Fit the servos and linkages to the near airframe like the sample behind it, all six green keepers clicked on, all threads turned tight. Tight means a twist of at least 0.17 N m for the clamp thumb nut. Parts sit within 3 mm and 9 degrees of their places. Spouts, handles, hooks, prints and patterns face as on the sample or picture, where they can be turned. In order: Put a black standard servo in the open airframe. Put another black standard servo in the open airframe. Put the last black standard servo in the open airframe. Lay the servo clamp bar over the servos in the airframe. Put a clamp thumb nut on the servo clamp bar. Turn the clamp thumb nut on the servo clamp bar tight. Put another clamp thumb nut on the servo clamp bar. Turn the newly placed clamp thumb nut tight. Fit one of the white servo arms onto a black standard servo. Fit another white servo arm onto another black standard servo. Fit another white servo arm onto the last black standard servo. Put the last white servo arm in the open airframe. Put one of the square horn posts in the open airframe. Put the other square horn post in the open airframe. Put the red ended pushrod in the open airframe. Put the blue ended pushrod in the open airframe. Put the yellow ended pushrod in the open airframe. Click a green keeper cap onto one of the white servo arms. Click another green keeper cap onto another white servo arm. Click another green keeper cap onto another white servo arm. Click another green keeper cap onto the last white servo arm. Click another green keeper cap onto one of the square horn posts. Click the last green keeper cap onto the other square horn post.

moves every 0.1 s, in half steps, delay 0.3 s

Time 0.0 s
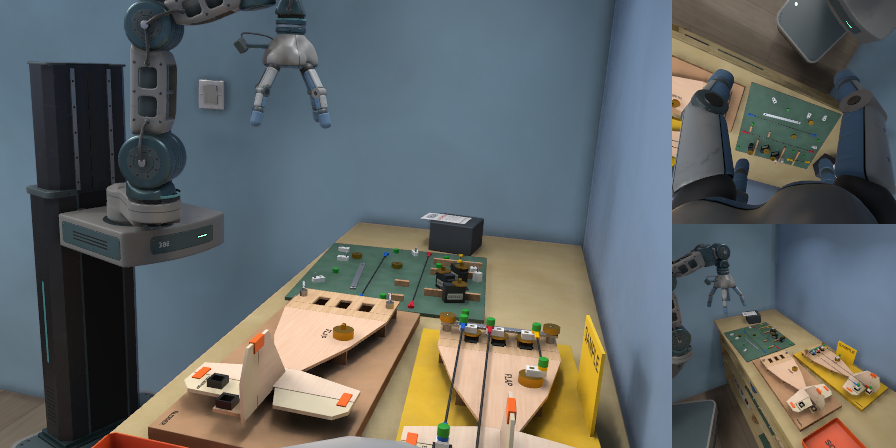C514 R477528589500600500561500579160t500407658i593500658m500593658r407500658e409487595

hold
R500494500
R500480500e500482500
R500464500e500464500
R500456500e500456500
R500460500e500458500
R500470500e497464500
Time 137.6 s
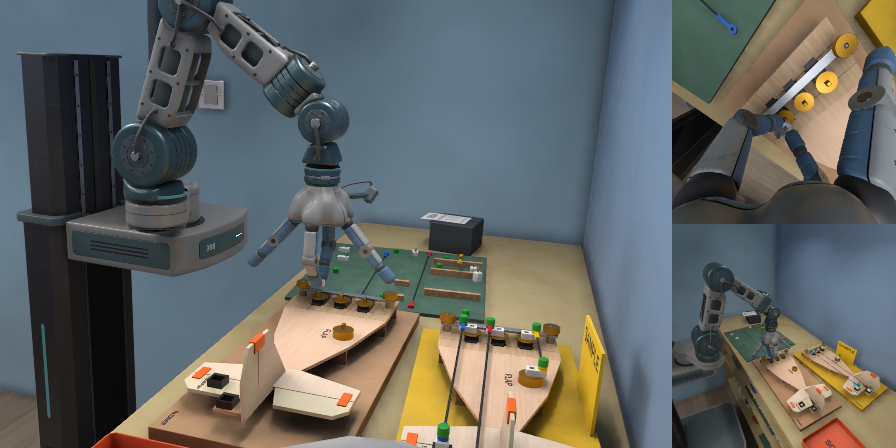C514 R496589523500600500471500404010t500486658i621500641m500515658r380500642e442480538

R500510500
R500512500
R500514500
R500514500
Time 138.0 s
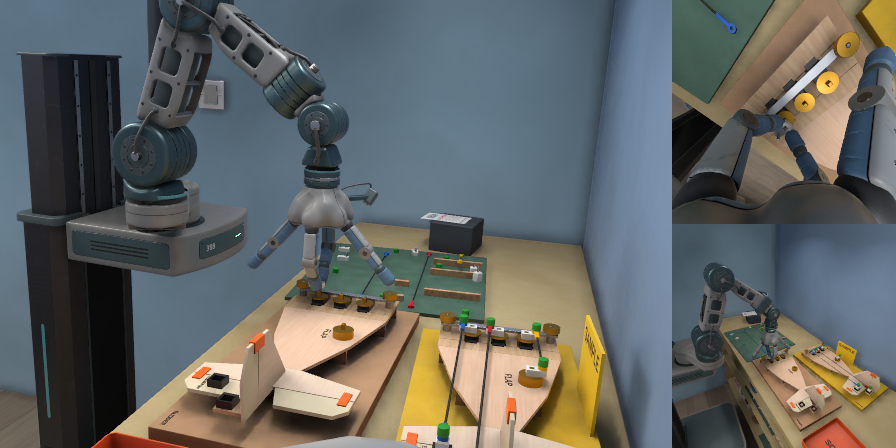C514 R496591523500600500471500404010t500486658i621500641m500515658r380500642e442480538

R500512500
hold
hold
hold
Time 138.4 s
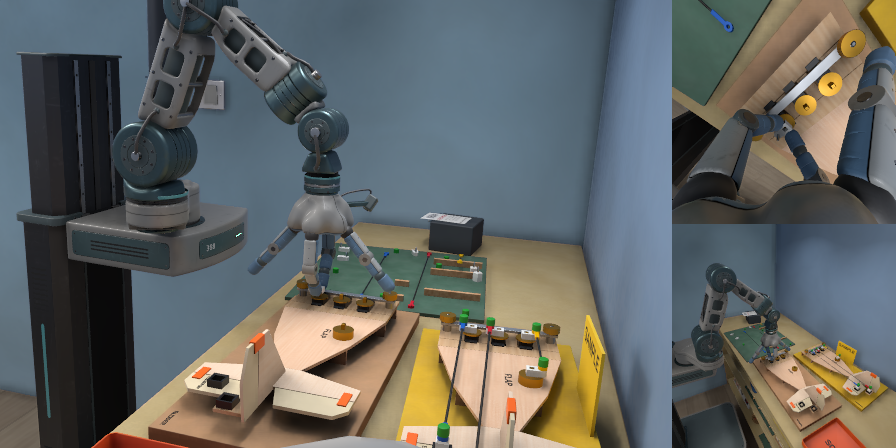C514 R496593522500600500471500404010t500486658i621500641m500515657r380500642e444480538

Rt500501500m500499500
Rt500501500m500499500
Rt500498500m500502500
Rt500496500m500504500
hold
Rm500502500
Rt500498500
Rt500498500
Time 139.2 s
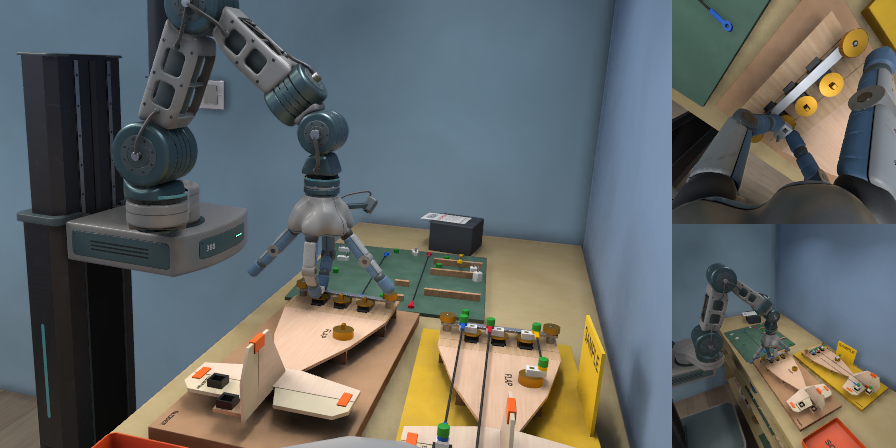C514 R496594522500600500471500404014t500484658i621500641m500517658r380500642e444480538

R501492502
R504480499t500498501
R503478498t500504500i503500497m500494500r496500496
Rt500505500
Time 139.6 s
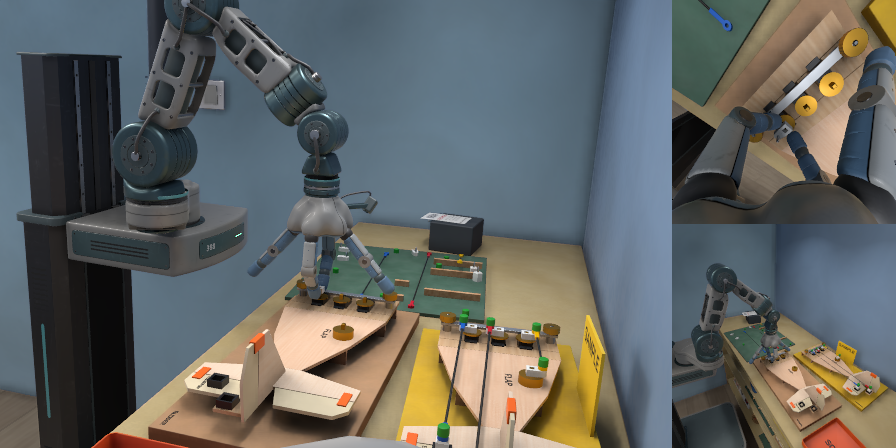C514 R496594522500600500471500404018t500482657i621500641m500519658r380500642e444480538

Rt500506500i503500497m500494500
Rt500505500m500494500
Rt500505500m500494500
Rt500505500m500494500
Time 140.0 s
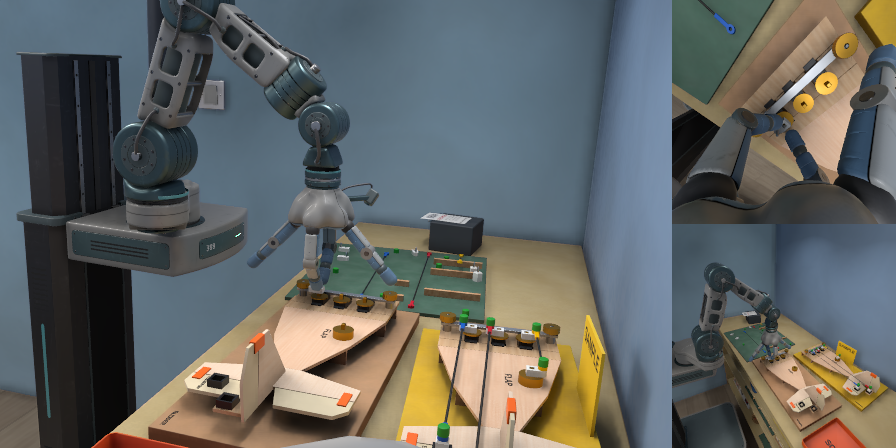C514 R496591522500600500471500404010t500485658i623500639m500515658r377500639e442480538

Rt500505500m500495500
Rt500503499m500496498
R501502502t500506497i496500504m500490495r502500502
R501510502t500504498i494500505m500493497r505500504
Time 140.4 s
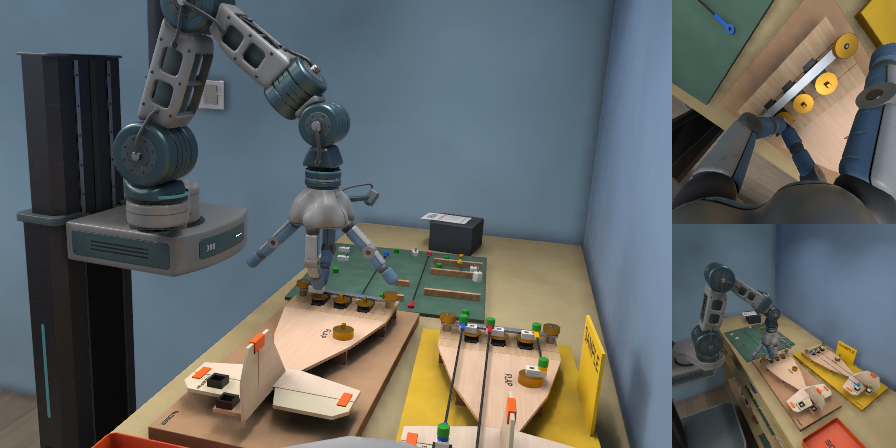C514 R496591522500600500471500404000t500491658i624500638m500508658r376500638e443480538

R500514500t500504498i493500506m500493497r505500505
R500518500t500506497i494500505m500489495r505500504
R498522501t500509495i493500505m500486492r507500505
R500524500i493500505r507500505
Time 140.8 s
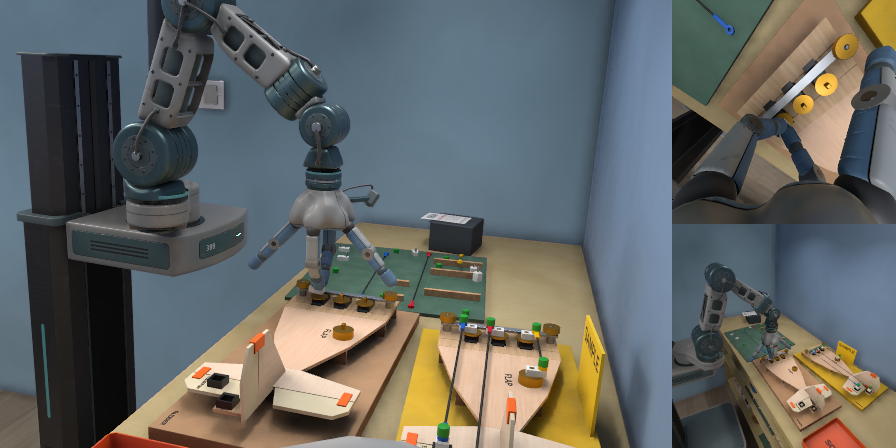C514 R497591522501600500471500404000t500492658i620500642m500507658r379500641e443480538

R500524500i493500505r507500505
R501530502i493500505r507500505
R500532500i493500505r507500505
Ri493500504r507500504
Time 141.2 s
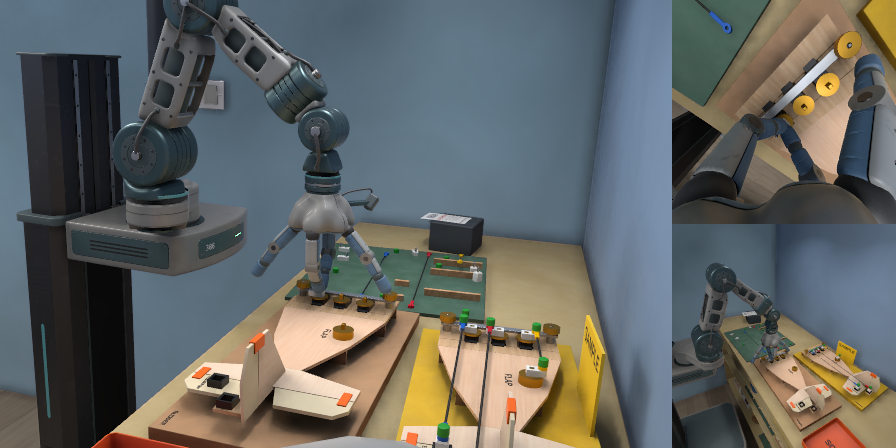C514 R496593522501600500471500404000t500492657i612500647m500506657r386500646e444480538

Ri497500502r507500504
hold
Ri498500501r505500503
Ri499500500r504500502
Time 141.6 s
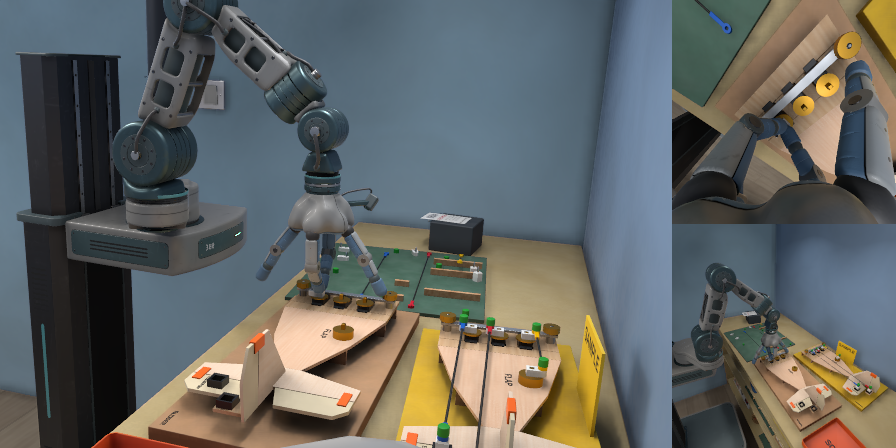C514 R497593522501600499471500404000t500492657i604500653m500506657r394500652e444480538

R498532501
Ri499500500
Ri497500502r502500501
Ri496500502
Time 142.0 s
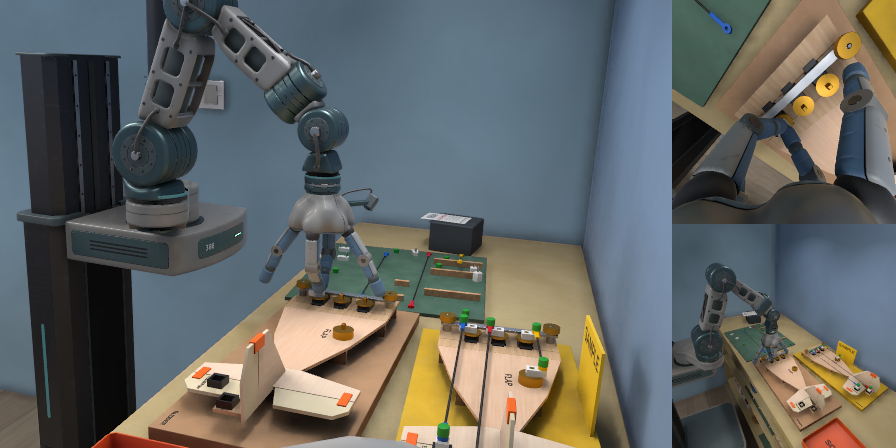C514 R497593522501600499471500404000t500492657i603500654m500506657r400500655e444480538

hold
hold
hold
Ri498500500
hold
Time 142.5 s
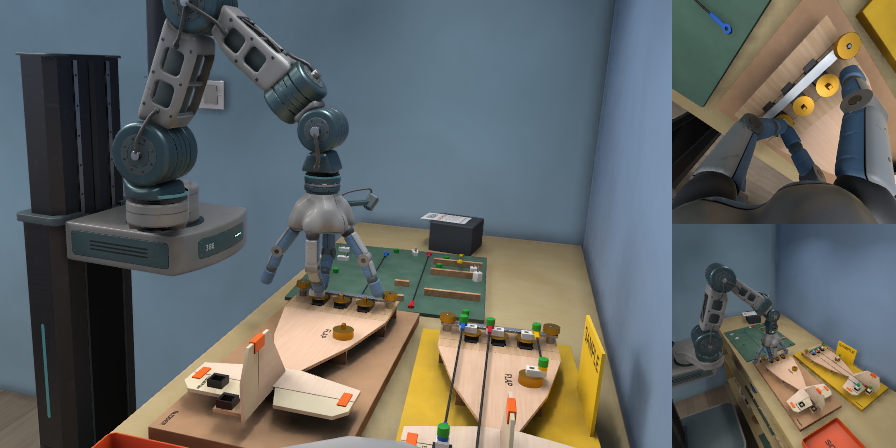C514 R497593522501600499471500404000t500492657i598500656m500506657r402500656e444480538

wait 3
R498532501
R498530501i501500500
R498514501t500506497i506500498m500491495r495500497
R498494501t500501499i516500492m500498498r486500492
R498472504501498502500t500489500i520500488m500512500r482500489
R499454508500494500500t500487500m500513500
R502458529500472500500t500489501i511500492r486500490
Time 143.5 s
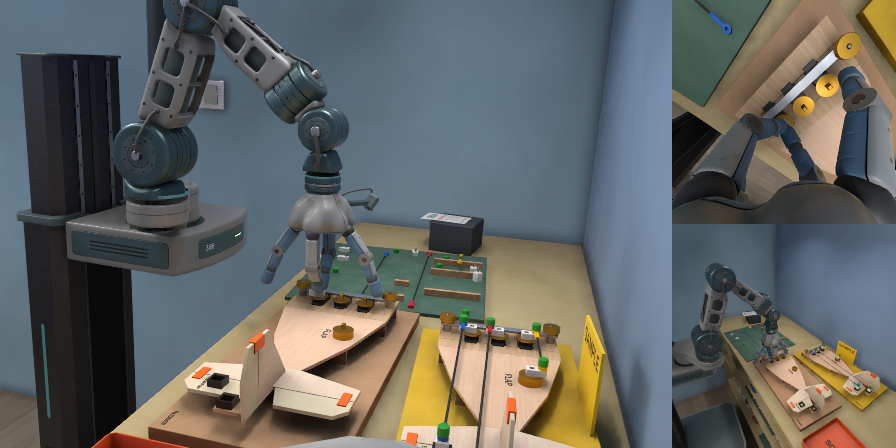C514 R497593522501600500471500404000t500492657i598500655m500506657r402500656e444480538

R507470552500448500500i509500493r489500491
R508486570500434500500
R506500576501430502500i504500496
R509508577500432503500m500501500
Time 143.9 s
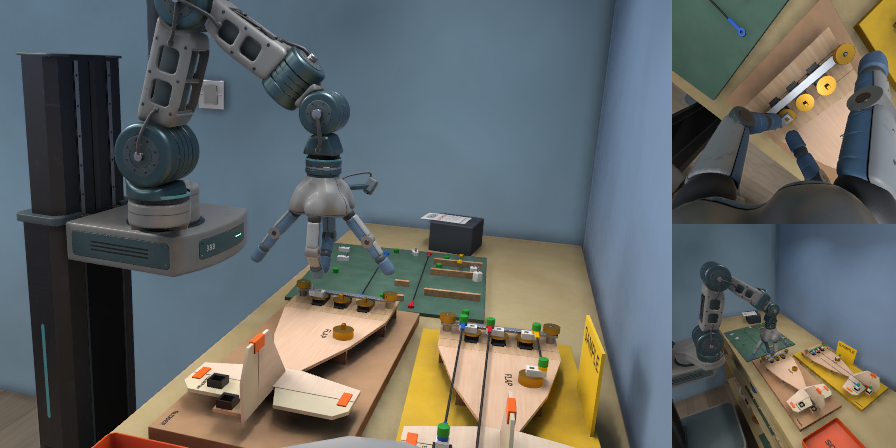C514 R497585525501600500480500402017t500481657i618500644m500518657r384500645e439478540

R509510577500432500500
R506512576500432500500
R507512575500432500500
R509512577501432502500
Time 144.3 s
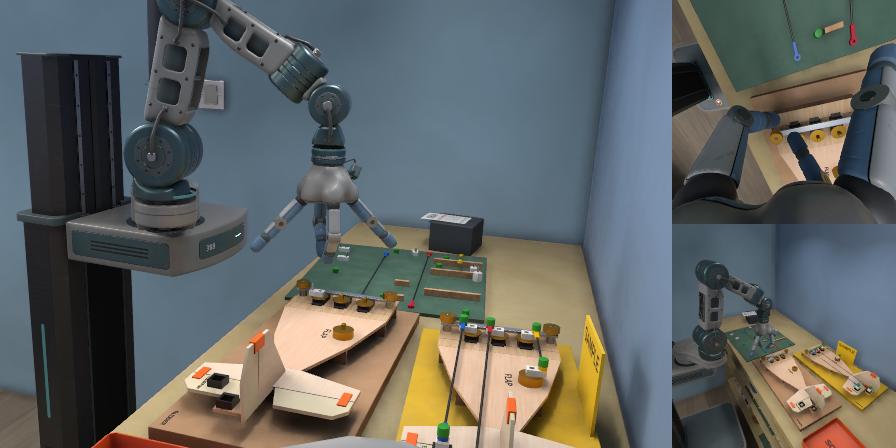C514 R498584541500600500531500405021t500480658i623500639m500520657r376500638e439478545

R509512577501432502500
R507510575502432499500
R507510575502432499500
R507512575500432500500
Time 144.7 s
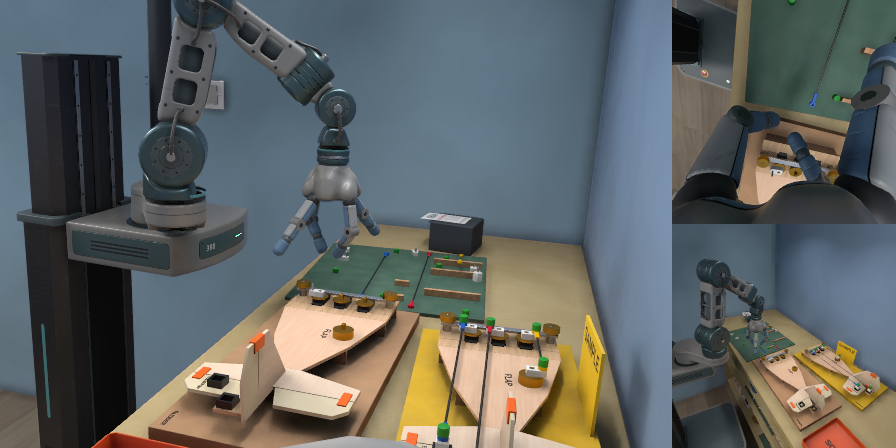C514 R500586557500600499574500433022t500480658i624500638m500521657r376500638e443478549

R509512577500432500500
R507512578500432500500e528512529
R507510575501432502500
R506510574501432502500
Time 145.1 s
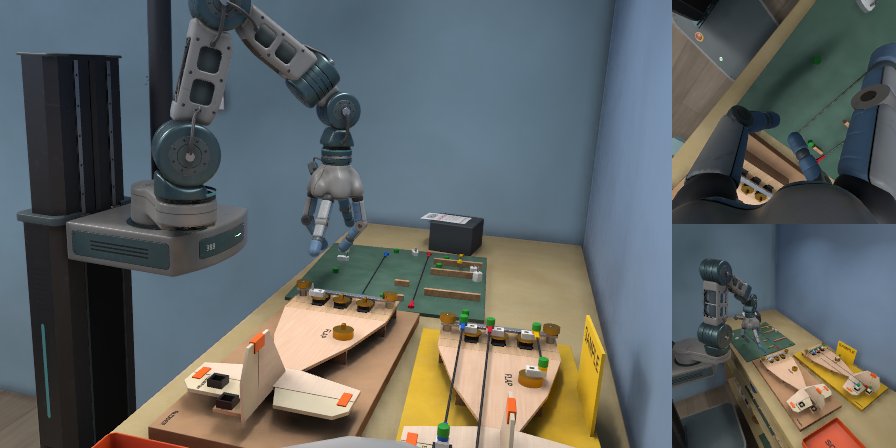C514 R502589574500600500598500478022t500480658i624500638m500521657r376500638e449478554

R509512577502432499500
R506512576502432499500
R507510575500432500500
R507510575500432500500
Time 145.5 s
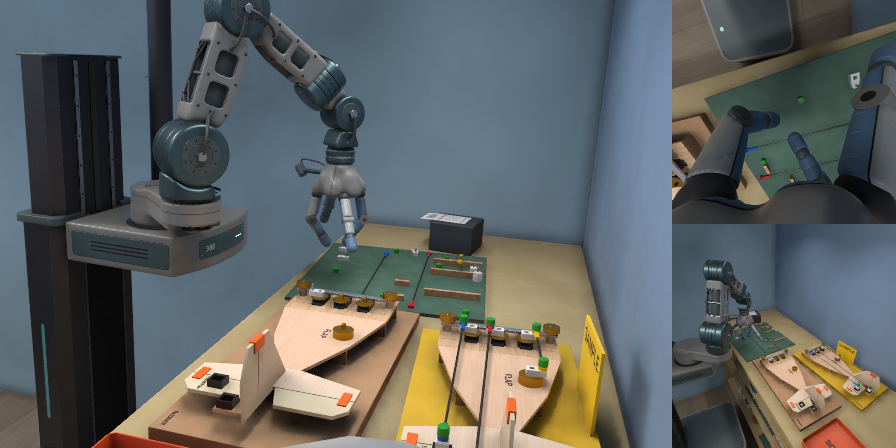C514 R504591590500600500595501530022t500480658i624500638m500521657r376500638e456480562

R509512577500432500500
R508516572502434499500
R507524565502436499500
R504530548500452500500
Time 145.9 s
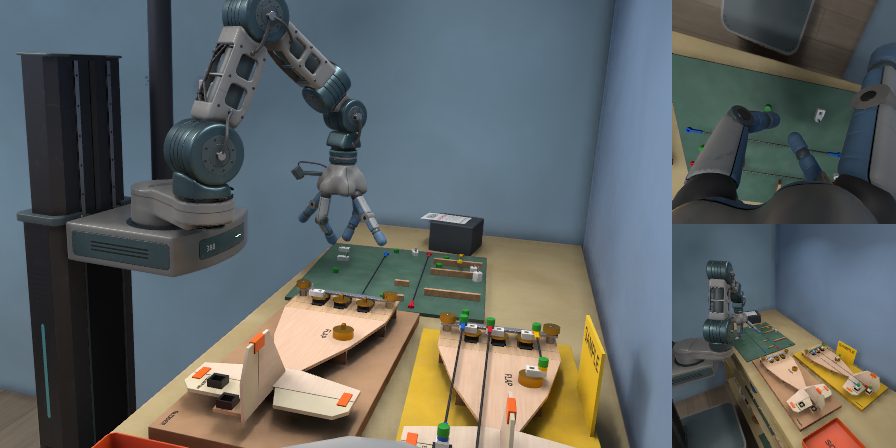C514 R505593607500600499568501573022t500480658i624500638m500521657r376500638e463482571

R502534526500472500500
R502526509502488499500
hold
hold
